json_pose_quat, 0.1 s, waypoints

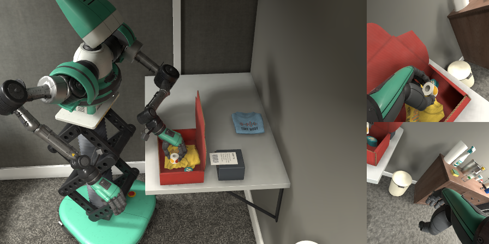R 286 -457 89, 0 0 -100, 100 -10 0, 50, tips 15 14 125, 21 79 125, 4 79 125, -13 80 121, -28 82 109. L 433 -149 102, 6 1 -100, -100 -7 -6, 27, tips 14 -25 124, 21 -67 126, 4 -66 125, -13 -60 122, -27 -63 109. Base. Camera 871 -1501 1381, -22 76 -61, 96 28 0
{"right": {"position": [0.286, -0.457, 0.089], "rotation": [0.002, -0.740, -0.672, 0.000], "gripper": 0.050, "thumb": [0.015, 0.014, 0.125], "index": [0.021, 0.079, 0.125], "middle": [0.004, 0.079, 0.125], "ring": [-0.013, 0.080, 0.121], "little": [-0.028, 0.082, 0.109]}, "left": {"position": [0.433, -0.149, 0.102], "rotation": [0.024, -0.731, 0.681, -0.022], "gripper": 0.027, "thumb": [0.014, -0.025, 0.124], "index": [0.021, -0.067, 0.126], "middle": [0.004, -0.066, 0.125], "ring": [-0.013, -0.060, 0.122], "little": [-0.027, -0.063, 0.109]}, "base": [0.000, 0.000, 0.000]}

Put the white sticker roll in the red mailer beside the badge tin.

{"right": {"position": [0.287, -0.458, 0.089], "index": [0.021, 0.078, 0.125], "middle": [0.005, 0.079, 0.125], "little": [-0.028, 0.082, 0.110]}, "left": {"position": [0.433, -0.150, 0.099], "rotation": [0.024, -0.729, 0.683, -0.022], "gripper": 0.013, "thumb": [0.016, -0.037, 0.122], "index": [0.020, -0.057, 0.124], "middle": [0.004, -0.063, 0.124]}}
